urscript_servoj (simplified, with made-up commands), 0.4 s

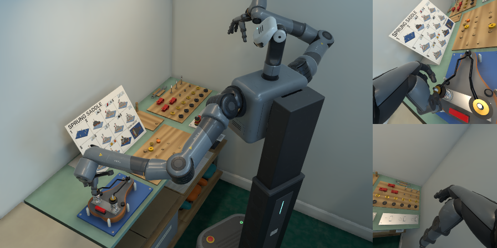R joints 61 87 -32 123 80 -85 53, 551 -253 501, 0 0 -100, 100 0 0, 96, tips 17 -13 122, 29 106 123, 6 107 125, -18 107 121. L joints -36 58 39 80 93 -69 -57, 252 706 134, -8 1 -100, -97 22 8, 14, tips 17 -25 108, 26 -68 109, 6 -44 75, -13 -40 66. Torso joints 759. Base. Camera -789 953 1287, 65 -44 -62, -54 -84 3
right: servoj([1.0574, 1.5142, -0.5566, 2.1532, 1.3953, -1.4758, 0.9179])
right: rq_move(0)
right: set_thumb([0.017, -0.013, 0.122])
right: set_index([0.029, 0.106, 0.123])
right: set_middle([0.006, 0.107, 0.125])
right: set_ring([-0.018, 0.107, 0.121])
left: servoj([-0.6212, 1.0052, 0.6791, 1.4013, 1.6294, -1.1991, -0.9879])
left: rq_move(218)
left: set_thumb([0.017, -0.025, 0.108])
left: set_index([0.026, -0.068, 0.109])
left: set_middle([0.006, -0.044, 0.075])
left: set_ring([-0.013, -0.040, 0.066])
set_torso([0.759])
set_base([0.000, 0.000, 0.0000])

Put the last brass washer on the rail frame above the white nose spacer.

right: servoj([1.0578, 1.5122, -0.5582, 2.1522, 1.3935, -1.4760, 0.9179])
left: servoj([-0.7101, 0.9808, 0.6898, 1.6415, 1.5703, -1.1235, -0.7493])
left: rq_move(205)
left: set_thumb([0.017, -0.022, 0.108])
left: set_index([0.026, -0.071, 0.109])
left: set_middle([0.006, -0.044, 0.074])
left: set_ring([-0.013, -0.040, 0.067])
set_base([0.000, 0.000, -0.0001])
